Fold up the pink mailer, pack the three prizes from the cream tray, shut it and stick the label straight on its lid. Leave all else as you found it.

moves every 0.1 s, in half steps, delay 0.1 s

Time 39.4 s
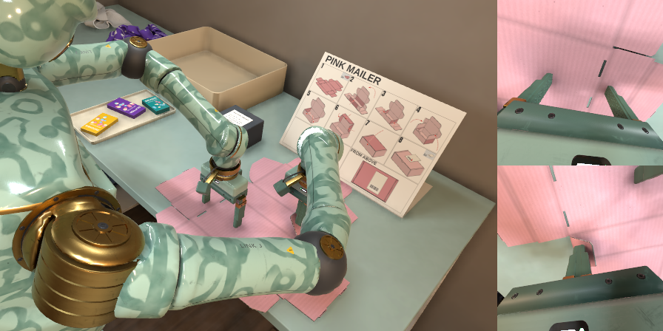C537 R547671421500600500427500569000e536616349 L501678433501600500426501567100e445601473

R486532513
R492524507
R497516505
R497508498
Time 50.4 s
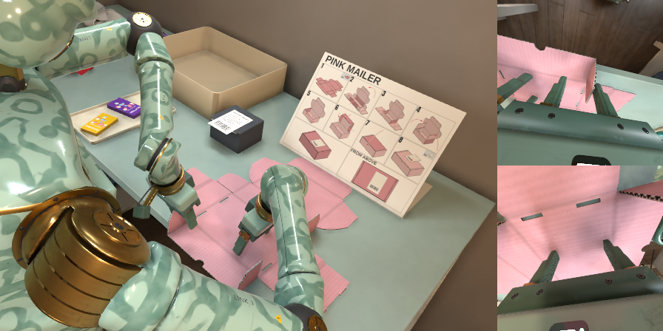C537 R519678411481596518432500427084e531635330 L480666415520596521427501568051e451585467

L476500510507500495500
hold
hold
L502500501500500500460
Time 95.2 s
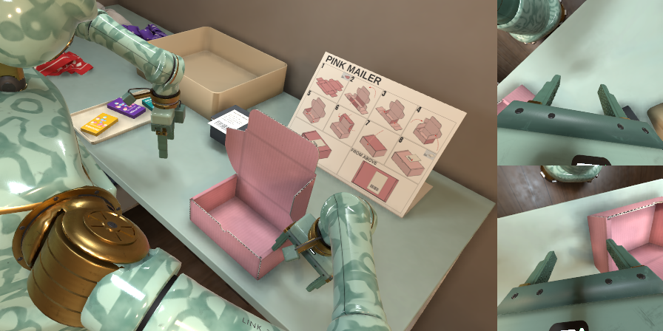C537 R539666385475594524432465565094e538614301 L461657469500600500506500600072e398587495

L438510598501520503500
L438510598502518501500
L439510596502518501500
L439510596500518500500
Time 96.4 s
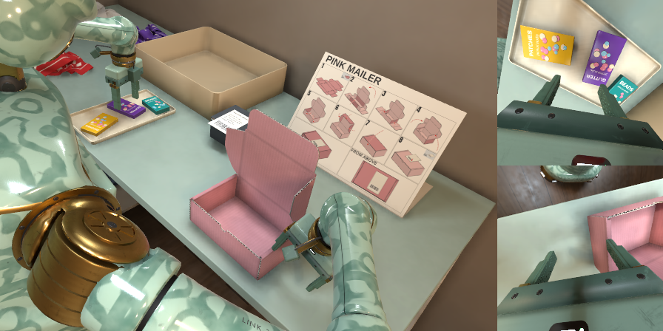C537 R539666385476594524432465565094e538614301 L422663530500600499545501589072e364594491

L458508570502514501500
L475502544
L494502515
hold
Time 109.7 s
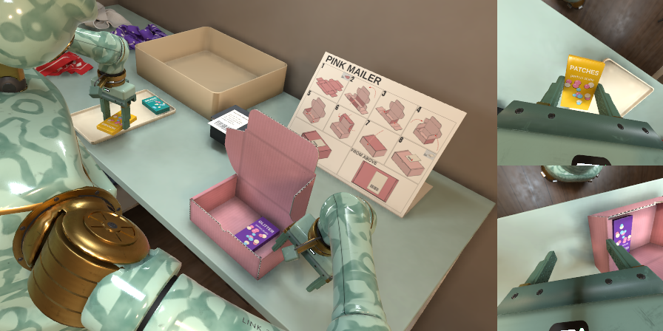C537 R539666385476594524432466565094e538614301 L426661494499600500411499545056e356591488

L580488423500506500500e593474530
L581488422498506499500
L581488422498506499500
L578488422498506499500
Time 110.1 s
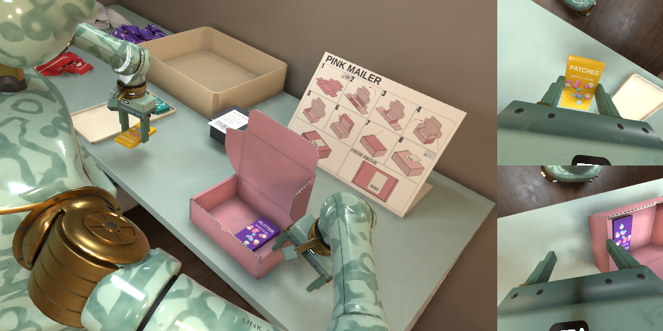C537 R539666385476594524432466565094e538614301 L440659479499600501413499549056e375586494

L578488422499506497500
L581488422499508497500
L583488423498508499500
L585488426498508499500
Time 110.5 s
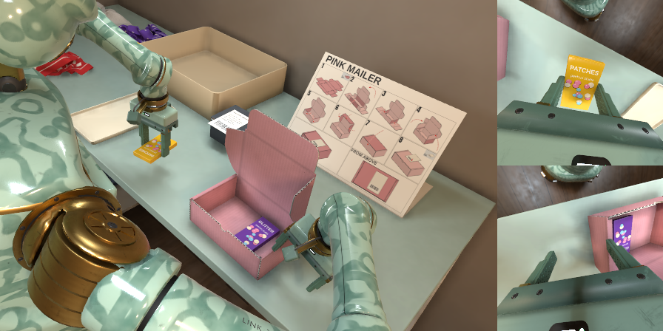C537 R539666385476594524432466565094e538614301 L458657461499600501415499553056e398582495

L588492430498508499500
L590496434499510497500
L595498437499512497500
L595498441499514497500
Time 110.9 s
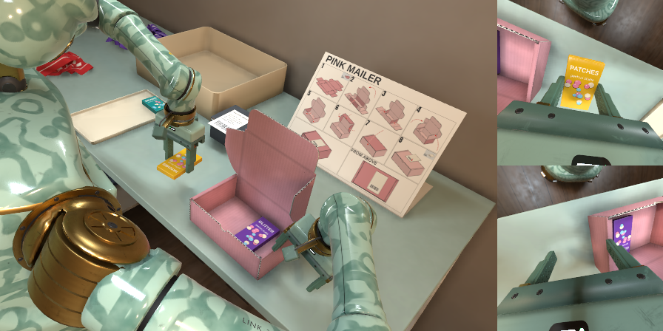C537 R539666385476594524432466565094e538614301 L476655446499600500419499558056e422579488

L597500442498514499500
L597500442501514498500
L594514447501514498500
L583538455499512497500
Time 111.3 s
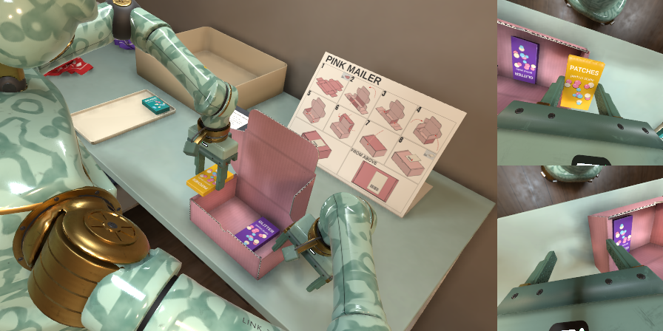C537 R539666385476594524432466565094e538614301 L493655435499600500424499565056e441581476

L563562469499508497500
L536580488
L517580503
L507564508
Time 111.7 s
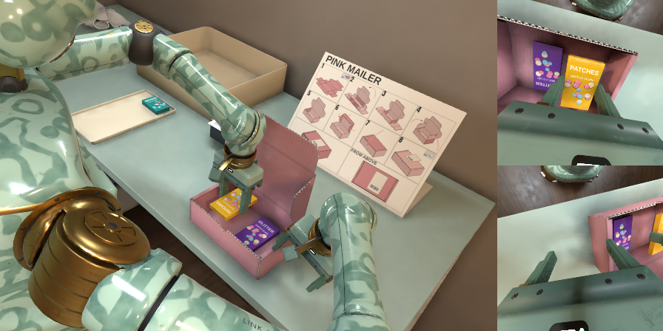C537 R539667385476594524432466565094e538614301 L508666427499600500429499570056e452591466

L503544506
L503526504
L501516503
L501512503
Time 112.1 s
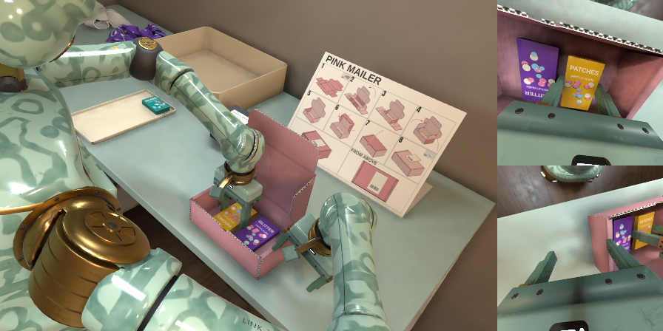C537 R539667385476594524432466565094e538614301 L509676427500600500429500570056e452598465

L501508503
L502506501
hold
hold
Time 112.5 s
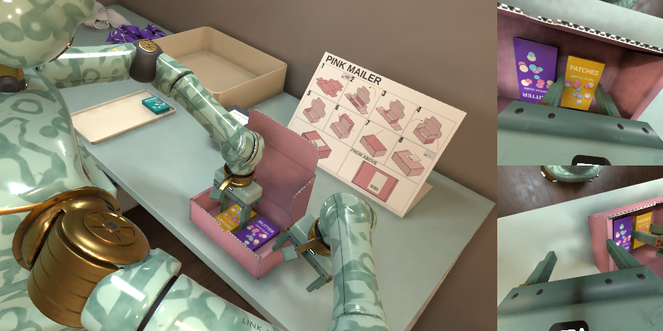C537 R539666385476594524432466565094e538614301 L509677428500600500429499570056e452598465

L502500501500500500500
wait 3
L500500500500500500512
hold
hold
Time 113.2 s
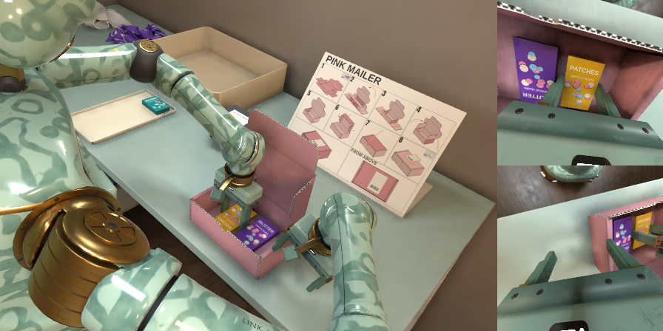C537 R539667385476594524432466565094e538614301 L509677428499600501429499570058e453598465

hold
hold
L500476500
L497440498498502499500
L490410501498504499500
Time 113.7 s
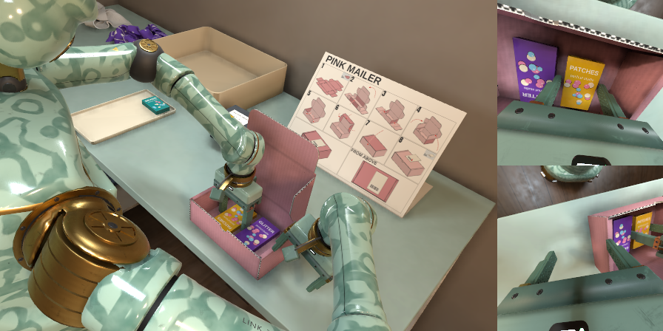C537 R539667385476594524432466565094e538614301 L509677428499600501429499570068e452597465

L482400504500508500500
L470422517499518502500
L455456534499528502500
L446484547499536502500
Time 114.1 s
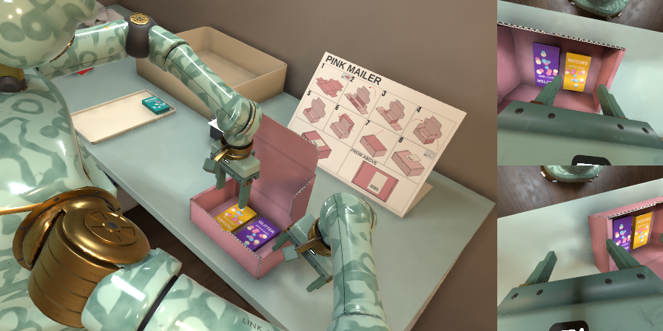C537 R539667385476594524432466565094e538614301 L505657428500600500434500575068e448585470

L442496550499538502500
L442502550499538502500
L442504550501540503500
L442502550501540503500
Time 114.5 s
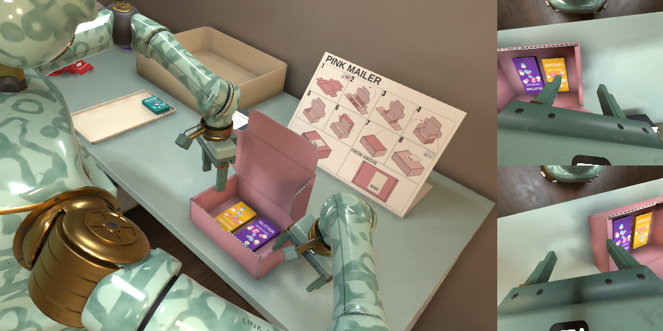C537 R539667385476594524432466565094e538614301 L493655438501600500456501590068e436585480

L443502548499538502497
L445502549500538500497
L445502549500538500500
L445502549501538503500
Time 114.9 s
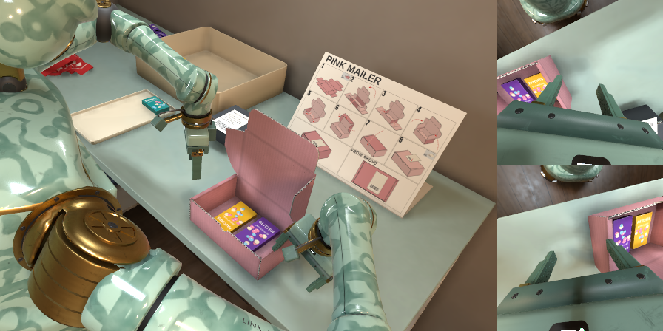C537 R539667385476594524432466565094e538614301 L481656448501600500483500599065e423587489

L444504551501538503500
L444504563499536502500
L446506580499534502500
L451508594501530503500
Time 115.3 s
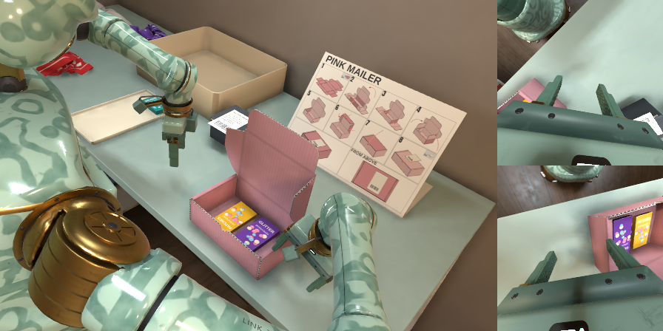C537 R539667385476594524432466565094e538614301 L469656460500600500510500599065e407590494

L461510602502524501500
L465512607500522500500
L466512605500520500500
L466510605502520501500
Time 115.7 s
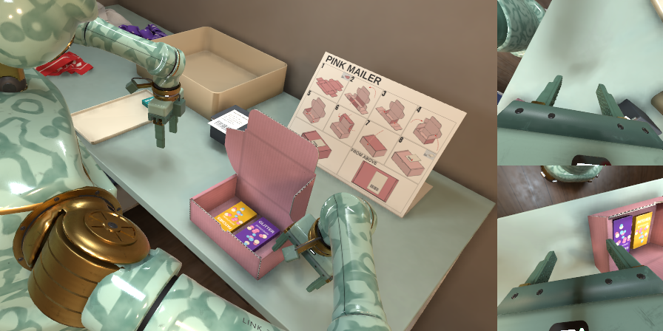C537 R539667385476594524432466565094e538614301 L461658480500600499529501596065e391593496

L466510605502520501500
L465512607502520501500
L467510608502520501500
L466510605500522500500
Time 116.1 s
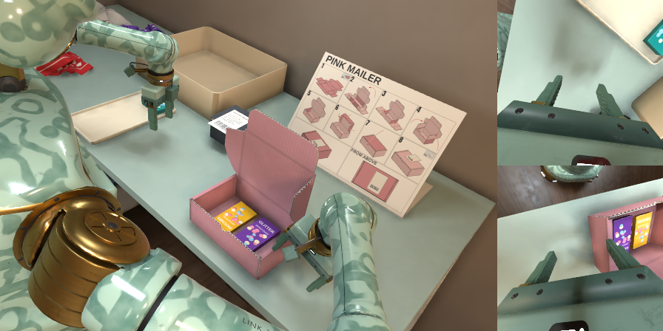C537 R539667385476594524432466565094e538614301 L453660502500600500543500590065e382595495

L468510606500522500500
L467512608500520500500
L468510606502520501500
L468510606503520499500
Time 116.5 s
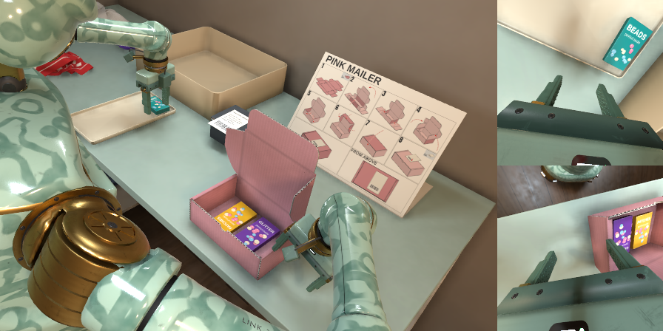C537 R539666385476594524432466565094e538614301 L446662525500600499556501583065e382597495

L468510606503522499500
L471510596502520501500
L478508584502516501500
L486506554502510501500
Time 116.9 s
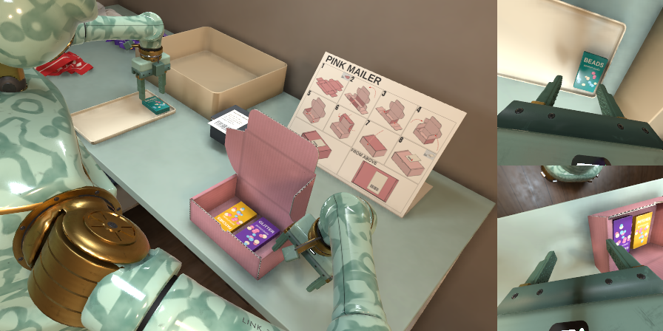C537 R539666385476594524432466565094e538614301 L439664546500600499568501574065e389600495

hold
hold
L504500500503500499500
L503500502
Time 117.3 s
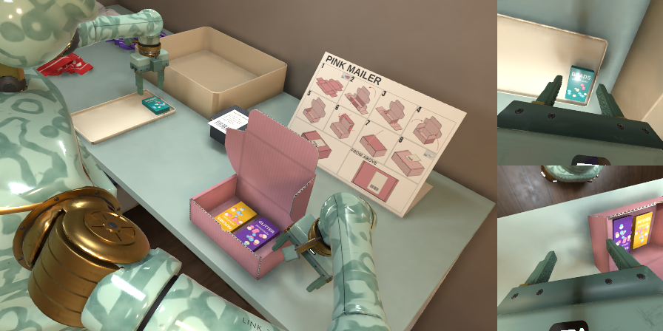C537 R539666385476594524432466565094e538614301 L437665553500600499571501570065e395601495

hold
hold
L511512492
L521528482500502500497
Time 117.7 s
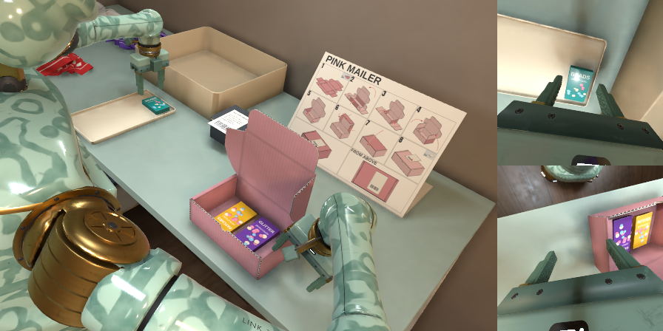C537 R539667385476594524432466565094e538614301 L437665553500600500571500570065e395601495

L526536478500504500500
L522532481
L514520487
hold
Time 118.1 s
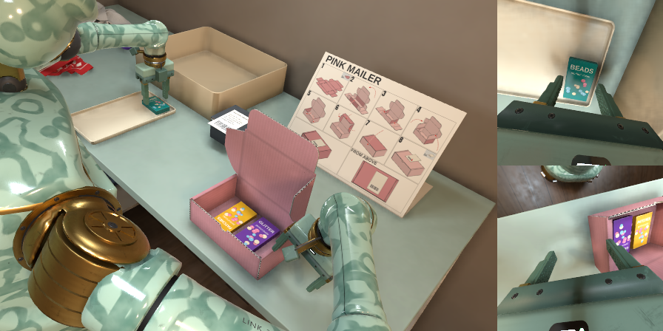C537 R539667385476594524432466565094e538614301 L442672549500600500572500569062e396604494

hold
hold
L502504501
L502508501
L502512501e507498499
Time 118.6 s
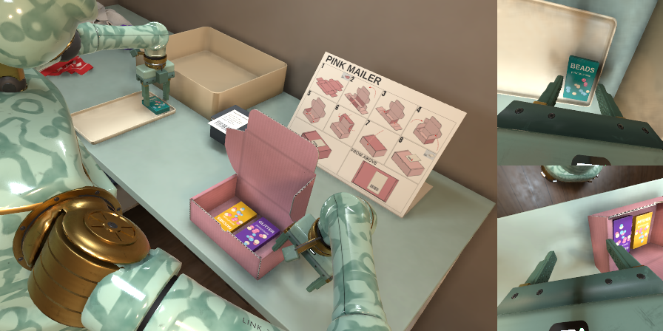C537 R539667385476594524432466565094e538614301 L442672549500600500572500569062e396605494

L500512500
L500512500
L500512500
R500500500500500500500 L500500500
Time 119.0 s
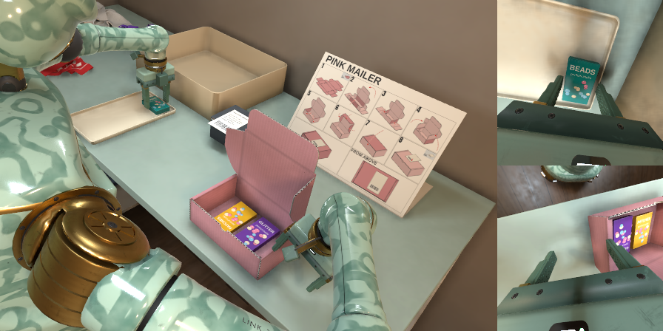C537 R539666385476594524432466565094e538614301 L442675549500600500572500569062e397605494

hold
hold
hold
hold
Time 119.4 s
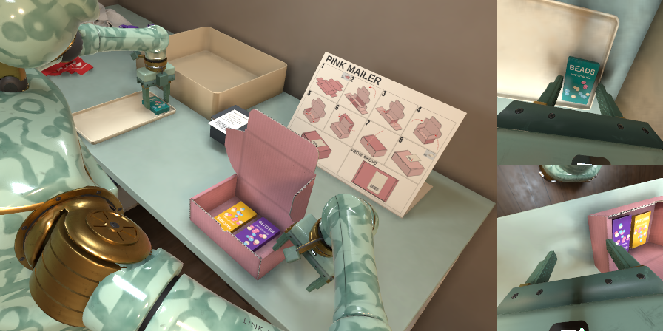C537 R539666385475594525432465565094e538614301 L442675549500600500572500569062e397605494

hold
L493500492
L487500486497502501500
L481500485
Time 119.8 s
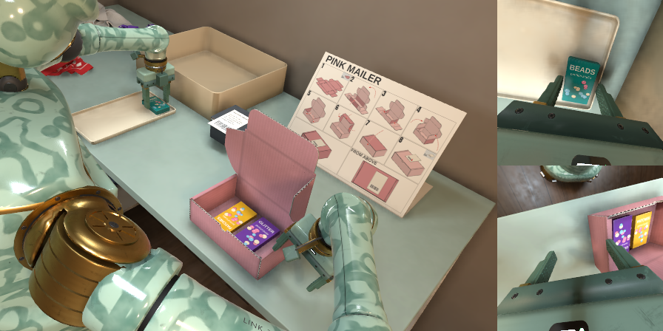C537 R539666385476594525432465565094e538614301 L442675548500600500572500569063e396605494

L485500487
L489504491
L497510496500500500500
R500502500 L500514500
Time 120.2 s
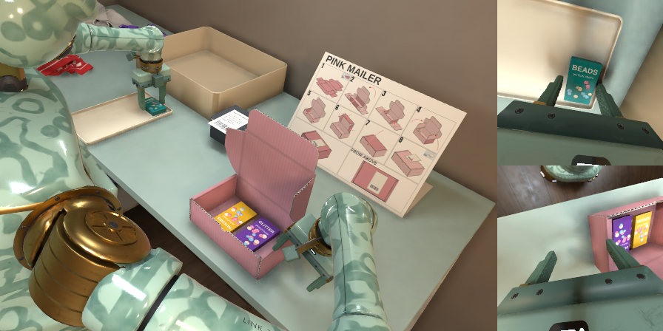C537 R539666385476594525432465565094e538614301 L439675546500600499573500569063e391604494

L500518500
L500518500
L498518499498500503484
hold
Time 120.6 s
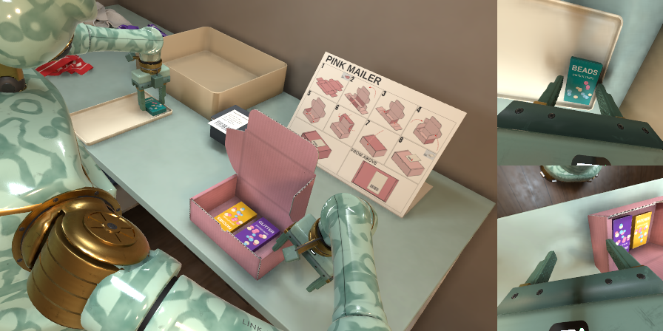C537 R539666385476594525432465565094e538614301 L439675546501600501573499569062e390605494

hold
L498518499496500503500
L498510499
L499480493496498503493
L506446481496494503504
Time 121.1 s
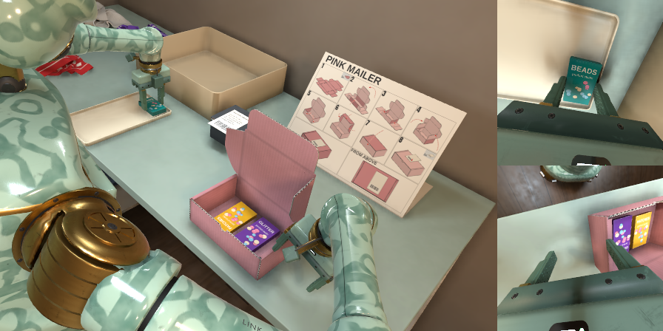C537 R539666385476594525432465565094e538614301 L439675546501600501573498569051e390605494

L519432451499486502500
L526444421500478500500
L533464401500474500500
L534478395497472501500e479478500
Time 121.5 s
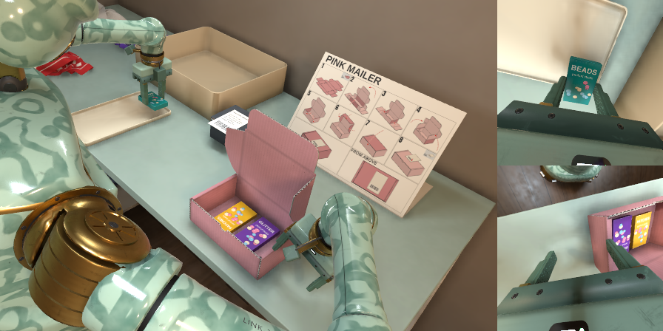C537 R539666385475594525432465565094e538614301 L442665536500600501566500575051e384599495

L537484390497472501500
L537484390498472499500
L536484392500472500500
L537484390498470499500
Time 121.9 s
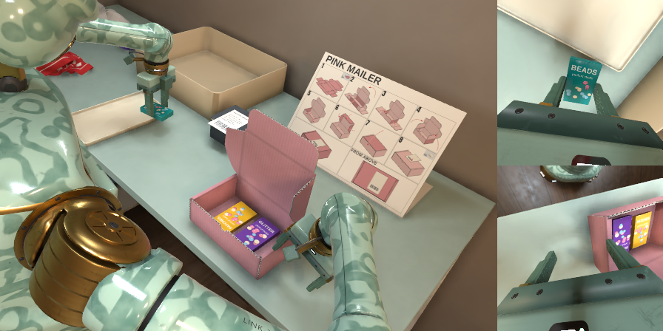C537 R539666385475594525432465565094e538614301 L449661515500600500550500587051e380596495

L538486388498470499500
L538486388498470499500
L536484392500470500500
L538484393500472500500
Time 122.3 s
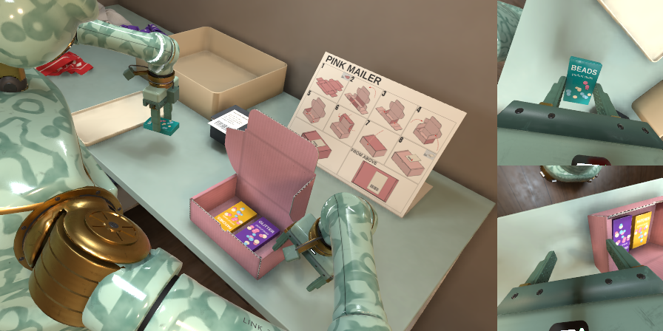C537 R539666385476594525432465565094e538614301 L456658492500600500530500595051e385594495

L539484391498472499500
L539486391498470499500e571476496
L547488396498468499500
L557490403499466502500
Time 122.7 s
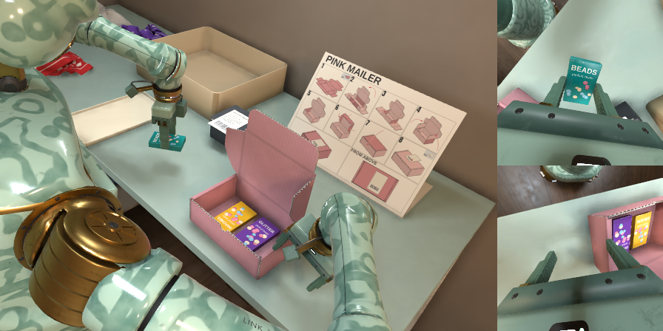C537 R539666385476594525432465565094e538614301 L463656472500600500512500599051e397591495

L568494412499464502500
L576496421498462499500
L580498428499460497500
L581498431501460498500
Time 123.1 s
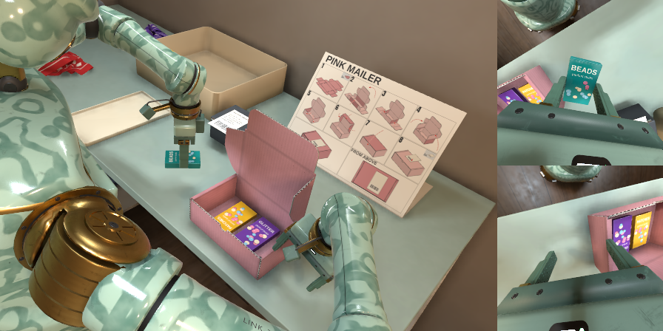C537 R539666385475594525432465565094e538614301 L477654451499600500484500599051e418587490

L581498431501462498500
L581498431499462497500
L581498429499462497500
L581500431501462498500
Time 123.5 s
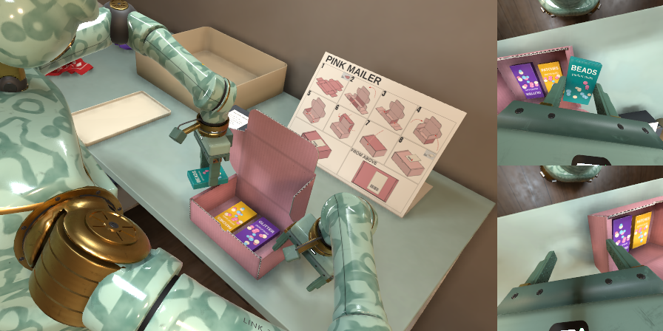C537 R539666385475594525432465565094e538614301 L494654437499600500457500590051e438584479

L580510432501462498500
L574524438499464497500
L555550460499474497500
L533572482499486497500
